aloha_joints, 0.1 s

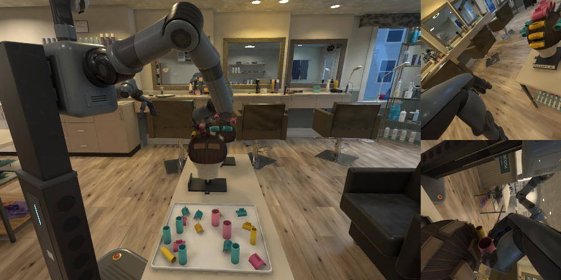R joints 13 112 -56 111 -7 52 2, 421 -327 329, 56 32 -76, -48 88 1, 23, tips 16 24 123, 25 65 125, 6 64 124, -14 42 56. L joints 24 48 -42 131 20 -89 62, 506 128 332, 0 0 -100, -100 0 0, 96, tips 17 13 122, 29 -106 123, 6 -107 125, -18 -107 121. Torso joints 776. Base. Camera -381 -857 568, 82 49 -30, 51 -86 -1
[0.418, 0.829, -0.734, 2.291, 0.350, -1.552, 1.088, 1.00, 0.017, 0.013, 0.122, 0.029, -0.106, 0.123, 0.006, -0.107, 0.125, -0.018, -0.107, 0.121, 0.226, 1.953, -0.974, 1.942, -0.123, 0.907, 0.042, 0.24, 0.016, 0.024, 0.123, 0.025, 0.065, 0.125, 0.006, 0.064, 0.124, -0.014, 0.042, 0.056, 0.776, 0.000, 0.000, 0.000]

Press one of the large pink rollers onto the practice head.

[0.417, 0.830, -0.734, 2.292, 0.350, -1.552, 1.088, 1.00, 0.017, 0.013, 0.122, 0.029, -0.106, 0.124, 0.006, -0.107, 0.125, -0.018, -0.107, 0.121, 0.228, 1.926, -0.964, 1.921, -0.183, 0.906, 0.112, 0.09, 0.024, 0.068, 0.103, 0.023, 0.040, 0.115, 0.006, 0.044, 0.114, -0.013, 0.042, 0.056, 0.776, 0.000, 0.000, 0.000]
